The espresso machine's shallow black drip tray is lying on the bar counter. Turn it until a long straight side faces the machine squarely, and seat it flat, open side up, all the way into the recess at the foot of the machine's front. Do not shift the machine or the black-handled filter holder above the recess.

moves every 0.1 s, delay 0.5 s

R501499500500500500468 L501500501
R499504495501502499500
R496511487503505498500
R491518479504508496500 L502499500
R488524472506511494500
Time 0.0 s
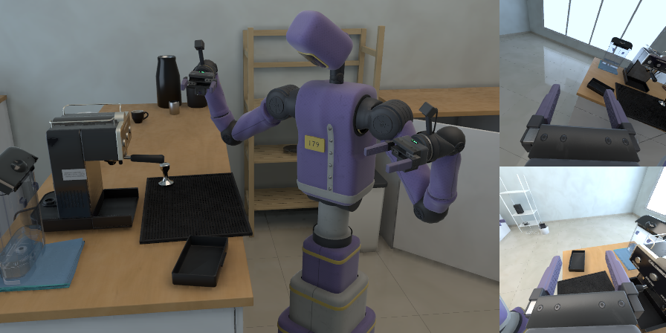C520 R463563580493510401401491506068e486609631 L564581486407511465464486592068e613627525

R486528467507513493500
R485531465507514492500
R484532465508514492500
R484531466508514492500
R487530467508514492500
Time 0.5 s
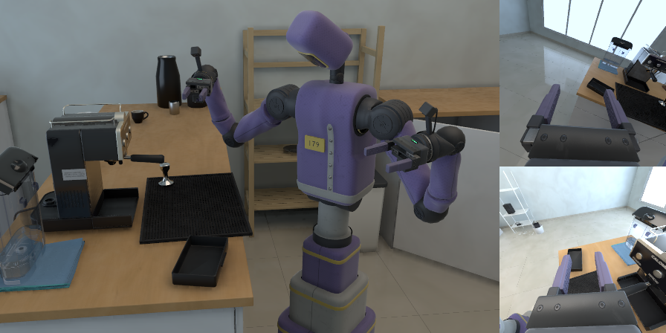C520 R459569573485516402401496515036e488611630 L564581486407511465464486592068e613627525

R491529469507514493500
R496525475507515493500
R502522480507515492500e482488482
R507519485507515492500e484496476
R511517488507515492500
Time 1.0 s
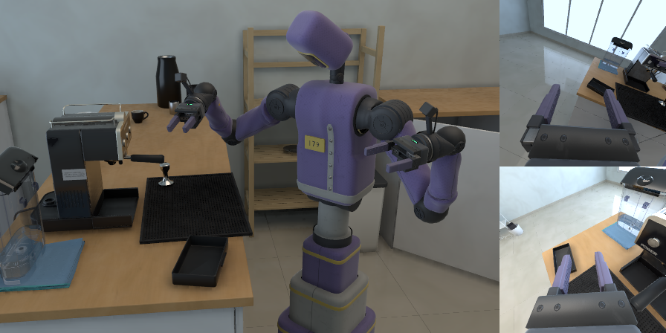C520 R450586553465534413408506540036e486609631 L564581486407511465464486592068e613627525

R513515489507514493500
R514515489507514493500
R514515489507514492500e496508459
R514515488507514492500e496503461
R515515489507514492500e497500463
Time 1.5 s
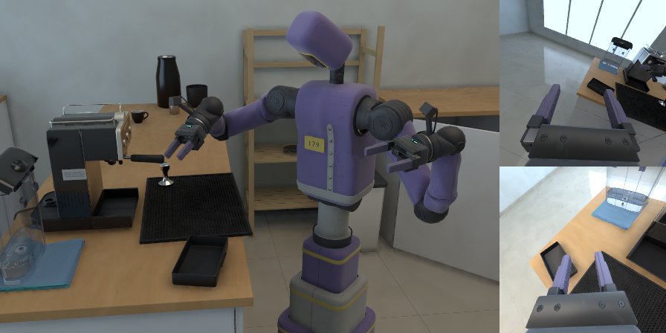C520 R450599540449551431424511564036e477602623 L564581486407511465464486592068e613627525

R515515490507514492500e499498465
R515517490506514493500e501497468
R516520491505515495500e503498472
R517524492504515497500e502494475
R518527494503516499500e498485478
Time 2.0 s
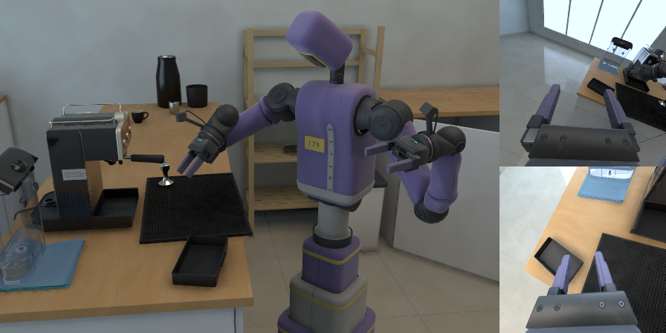C520 R458608533442567454446511583036e474606603 L564582486407511465463486592068e613627525

R519529496503517501500e498481476
R519530496502517502500e502483472
R518530496502516502500e507488470
R517529497502516501500e512495471
R516525498501514501500e514500475
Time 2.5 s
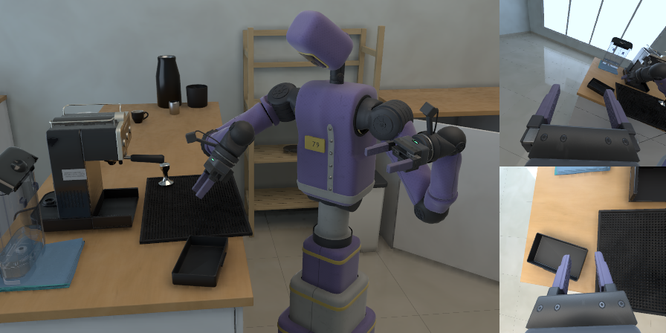C520 R466620527439576478473505596036e474604587 L565582486407511465464486592068e613627525

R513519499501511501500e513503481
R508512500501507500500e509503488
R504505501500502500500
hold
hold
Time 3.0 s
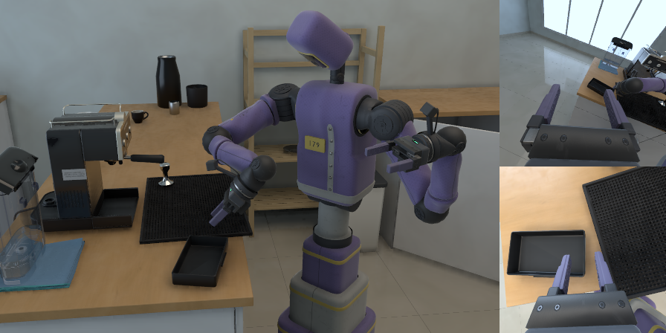C520 R476637525432574503504501600036e477597572 L565582486407511465464486592068e613627525

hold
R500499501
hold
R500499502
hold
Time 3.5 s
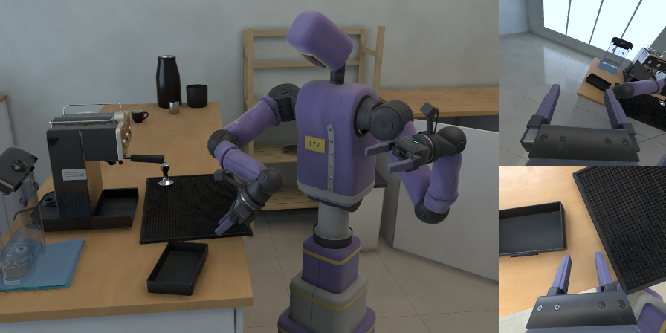C520 R479641524432573509513500599036e481599566 L565581486407511465464486592068e613627525

R500499502
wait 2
R493499497e499492497
R485500491e499486494
R480500488e500484491
R478499487500501499500e501484490
R479499487e502486491
R483499490e503492493
R491498495
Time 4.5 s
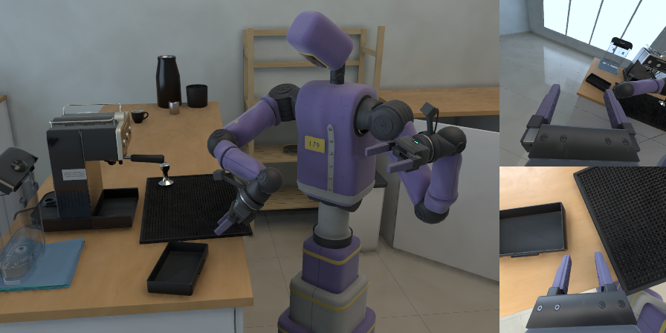C520 R478641523432573509512500599036e480597566 L565581486407511465464486592068e613627525

R497499500
hold
hold
hold
hold
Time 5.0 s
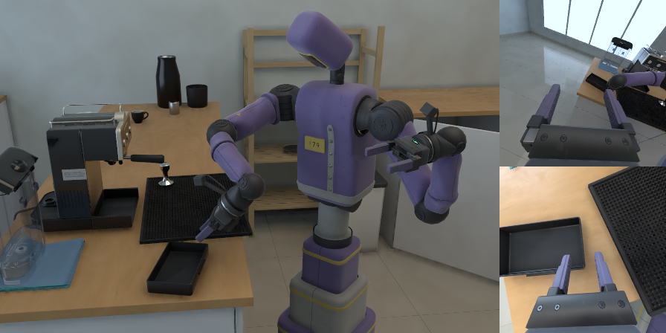C520 R467641516433573510514499599036e481590562 L565582486407511465464486592068e613627525

hold
R501500502
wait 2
R500499502
hold
R500502503
R499507504
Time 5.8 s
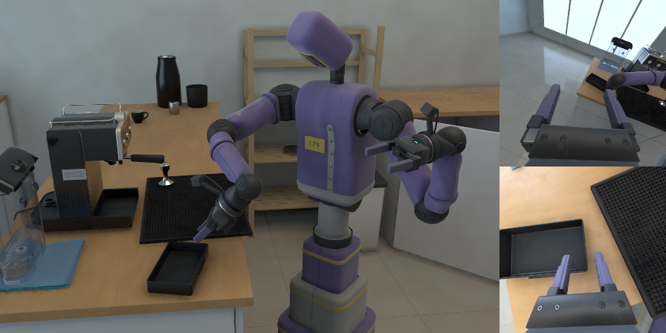C520 R467641515433573509513500599036e481590562 L565582486407511465464486592068e613627525

R498512504
R497515504
R498514503
R498512503
R498507502
hold
R501500502
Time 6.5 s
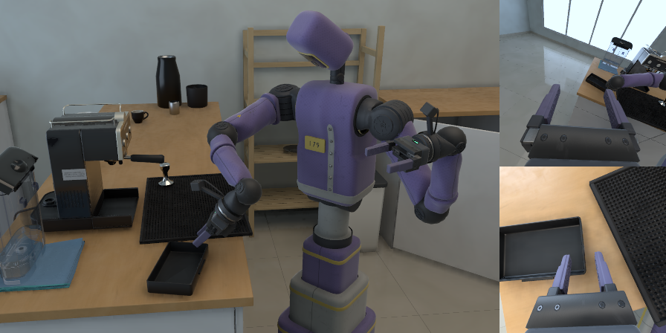C520 R466645516433573510513499599036e481591562 L565582486407511465464486592068e613627525

R501500502499500501464
hold
R500499502500500500500
hold
hold
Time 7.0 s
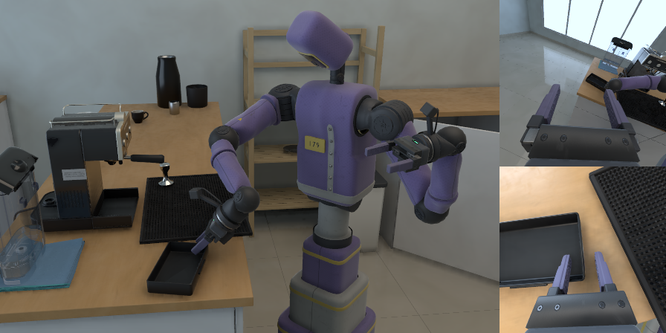C520 R465650516433573509513500599036e482594562 L565582486407511465464486592068e613627525

hold
R500498502
R501494502
R502490503
R503486505
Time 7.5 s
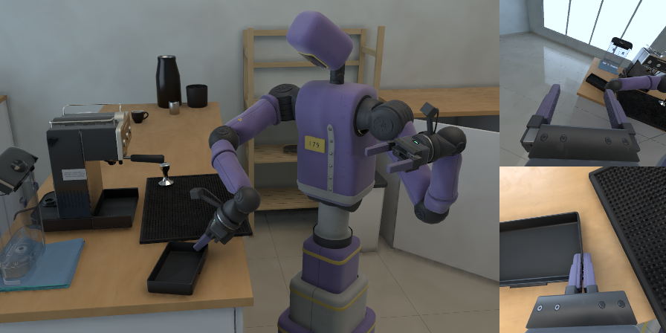C520 R465650517432573509513500599003e482594563 L565582486407511465464486592068e613627525

R503484507
R503485508
R503487507
R502492505
hold
hold
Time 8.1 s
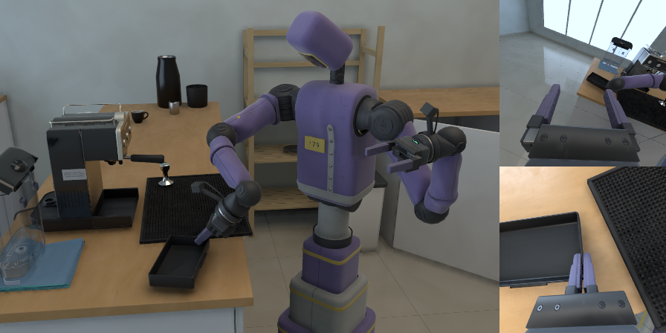C520 R466645518432573509513500599003e481593563 L565582486407511465464486592068e613627525

R500499501
R500499503
R497499513499498500500
R492499525499496500500
R487500537500495500500
R484500545500495500500
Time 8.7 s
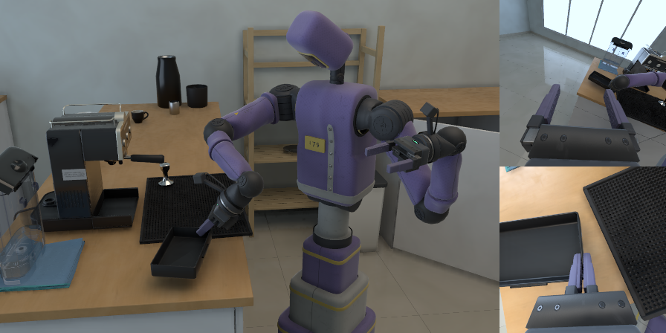C520 R467641520432573509513500599003e479590565 L565582486407511465464486592068e613627525

R483500549500494500500
R483500551501494500500
R483500552501494501500
R483500552500494501500e499489556
R484500552500494500500
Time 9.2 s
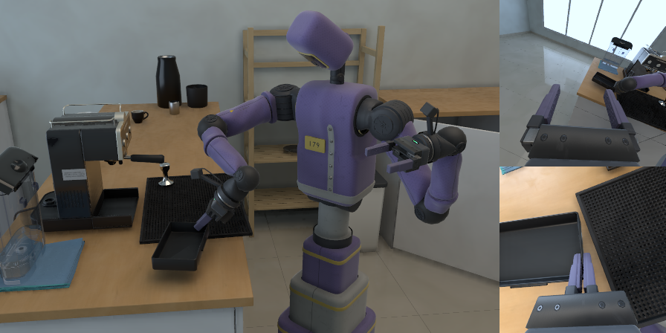C520 R464641529432573505508501600003e473589575 L565582486407511465464486592068e613627525

R484500551500494500500
R484500550500494500500
R483500548500494500500
R482501544500495501500
R480502540500497501500 L501500500
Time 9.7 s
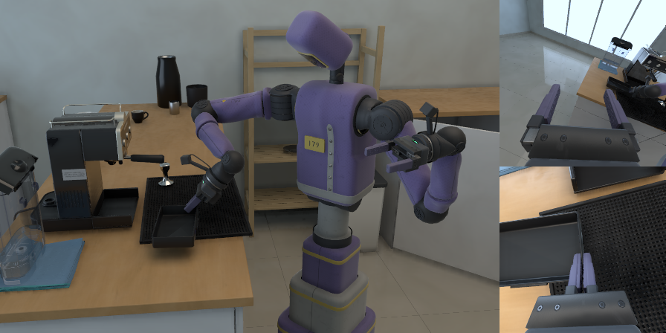C520 R454642556431573497495500600003e467585605 L564581486407511465464486592068e613627525

R479503536500498501500
R480503531500498501500
R484502525500498500500
R488502518
R494500510
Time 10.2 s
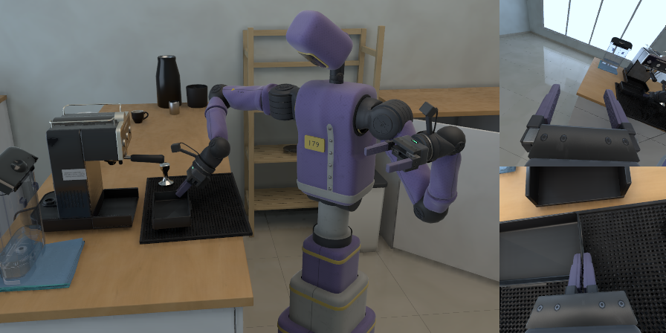C520 R444642582433573488484500599003e479580637 L564581486407511465464486592068e613627525

hold
hold
hold
R501499500
R500499500499499501500
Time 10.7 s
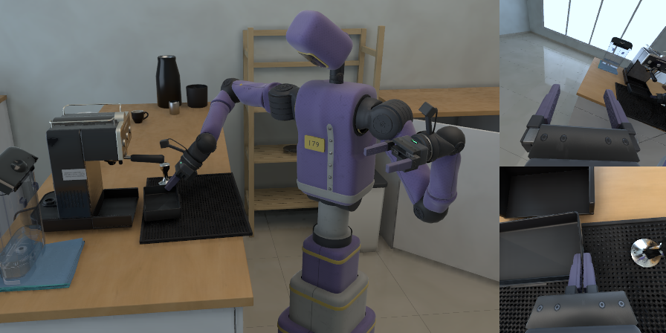C520 R433645598433573486480500598003e487577645 L564581486407511465464486592068e613627525

R497500501
R493500501
R490499500
R490498500
R493498504
R495499508
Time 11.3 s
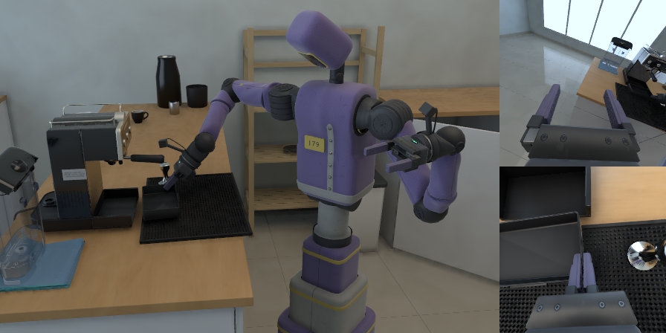C520 R433645599433573486479500598003e487577645 L564581486407511465464486592068e613627525

R497499505500501500500
R497499500500503500500
R493500497500506501500
R488502496500506501500
R484503496500505500500
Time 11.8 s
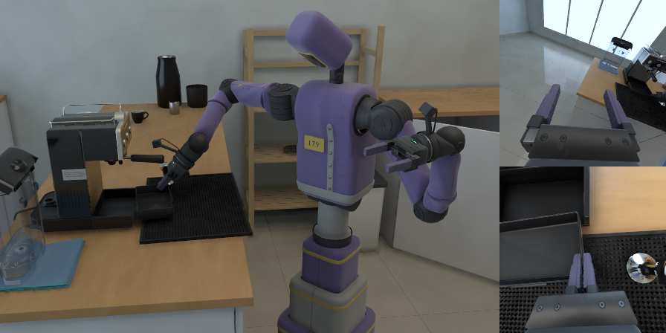C520 R427645599433573485479500598003e485577644 L564582486407511465464486592068e613627525

R481503495499504500500
R483503496499503500500
R489502497
R495500498500500501500
hold
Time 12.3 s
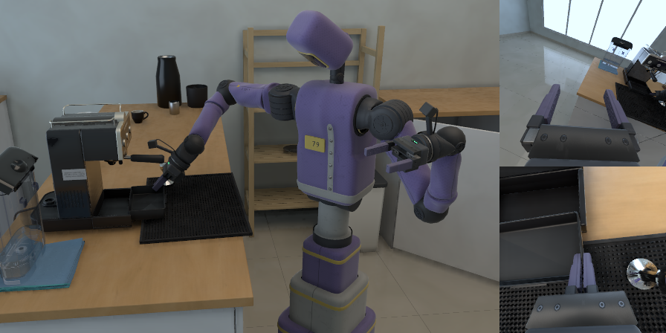C520 R423646599432572490485500599003e482578641 L564582486407511465464486592068e613627525

hold
hold
R501500500500500500522
hold
hold
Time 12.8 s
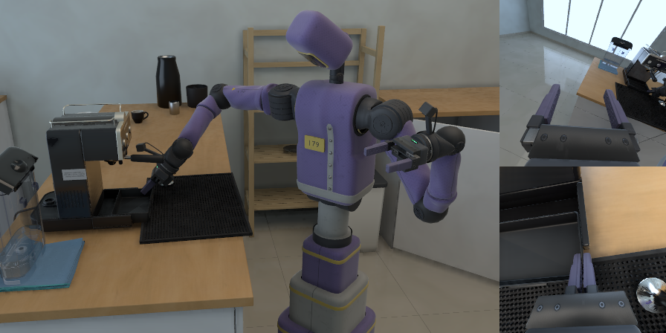C520 R415647597431572493490500599003e478580635 L564581486407511465464486592068e613627526

hold
hold
hold
R505495501
R509490501
R513486499498500500500
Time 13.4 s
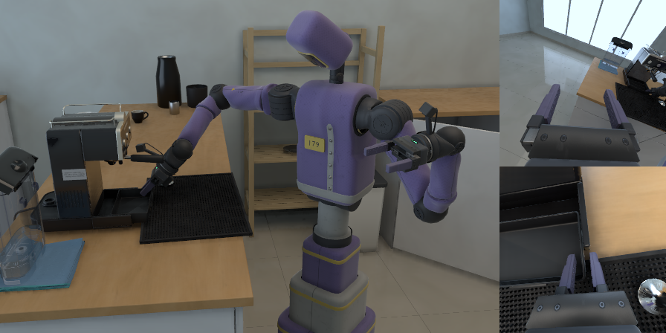C520 R415648597431572493490500599025e478580635 L564582486407511465464486592068e613627525

R518486496496500499500
R521490491492499498500
R522497484487499497500e508501508
R521503479483499496476e505503504
R517507475482499495500e499503498
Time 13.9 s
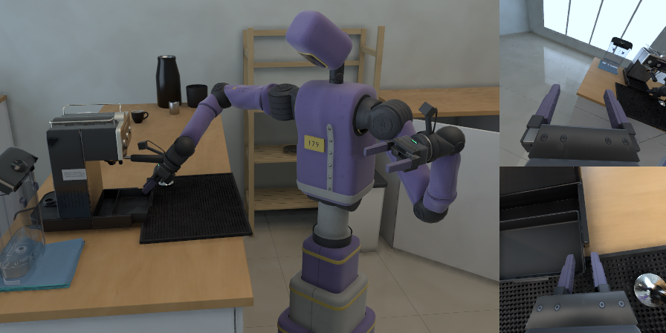C520 R417645597431572492490501599025e479580637 L564581486407511465464486592068e613627525

R511508473483499495500
R503509474485500496500
R495507479488500497500
R488504487493499499500
R483501494497499500500
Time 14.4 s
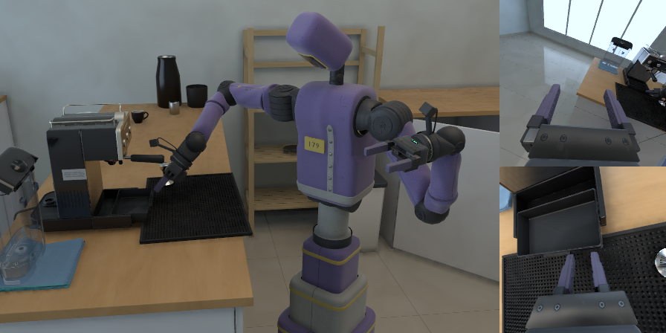C520 R428643589435572476489523597024e483579642 L564581486407511465464486592068e613627525

R480499497499500500500
R481499498
R483499499
R487499499
R492499499
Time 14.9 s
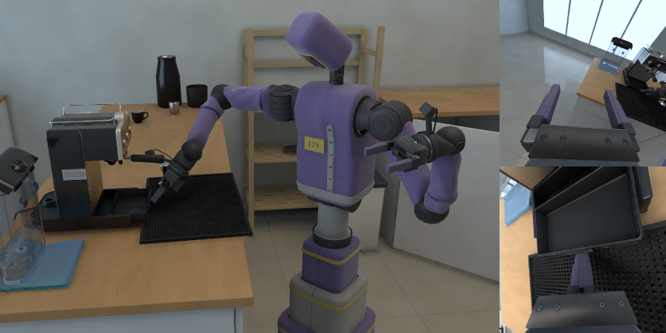C520 R425647578440569460490543590000e479581636 L564582486407511465464486592068e613627525

R496499500
hold
hold
hold
R505498502
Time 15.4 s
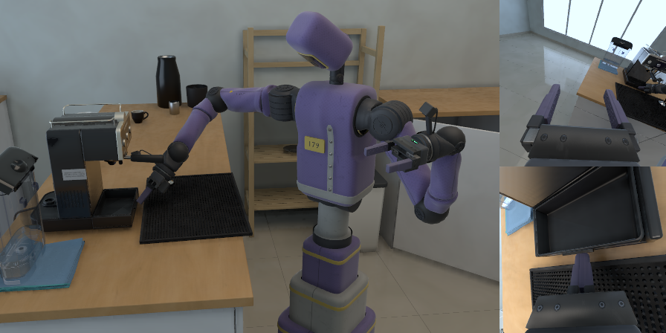C520 R416647577440569460490544589000e475582631 L564582486407511465464486592068e613627525

R511496504501500501540
R518492508502500501540
R523488512504500501540
R527484515506500501535
R530481518508500502500
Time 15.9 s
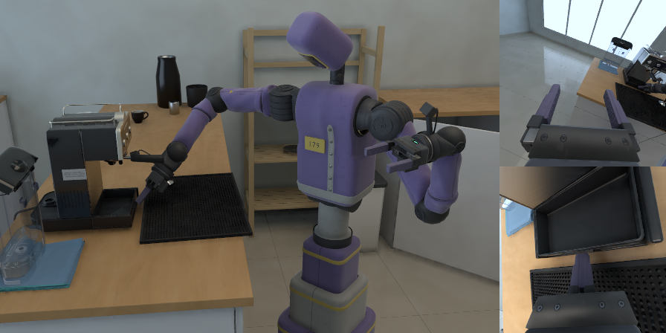C520 R416647577440569460490544589000e475582630 L564582486407511465464486592068e613627525

R529480519509500502500
R527481518509500502500e521497519
R522484516508500502500e519499516
R517487512506500501500
R510493507504500500500
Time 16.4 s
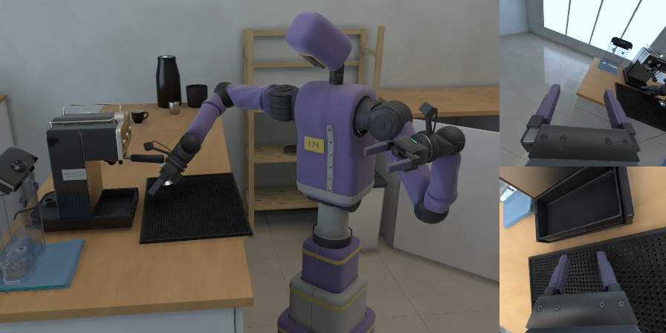C520 R427641583438571465490537592050e481580639 L564581486407511465464486592068e613627525

hold
hold
hold
hold
R502499500
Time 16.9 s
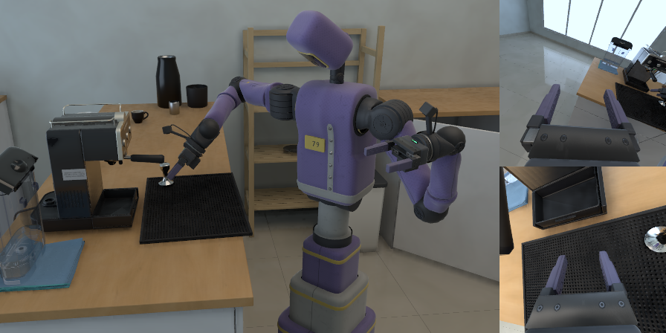C520 R438632591436572475489523597050e492577649 L564581486407511465464486592068e613627525

hold
R502499500
hold
hold
hold
hold
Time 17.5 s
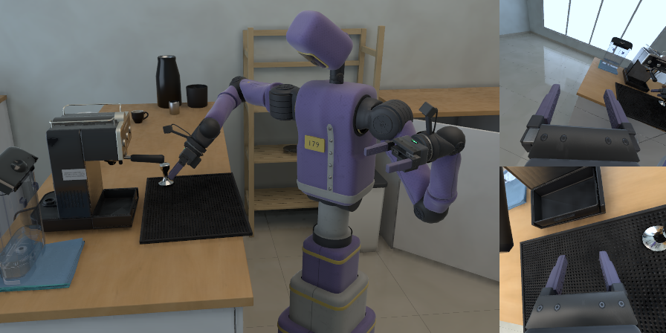C520 R439632592436573476489522597050e493577650 L564581486407511465464486592068e613627525

hold
hold
hold
hold
hold
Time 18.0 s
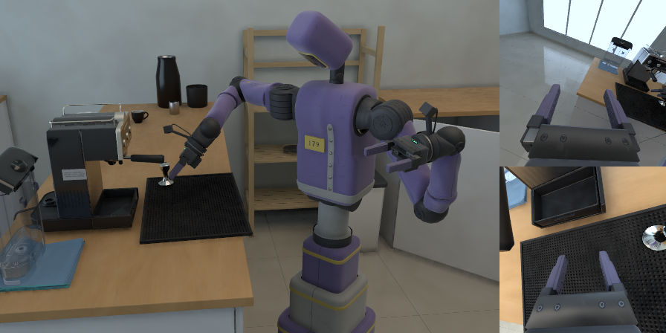C520 R439632591436573476489522597050e493577650 L564581486407511465464486592068e613627525

hold
hold
hold
hold
hold
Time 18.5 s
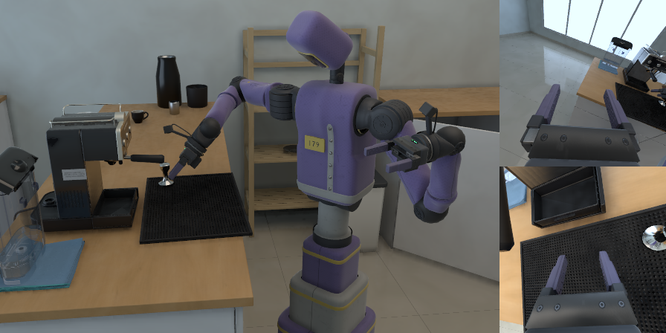C520 R439632591436573476489522597050e493577650 L564581486407511465464486592068e613627525

done
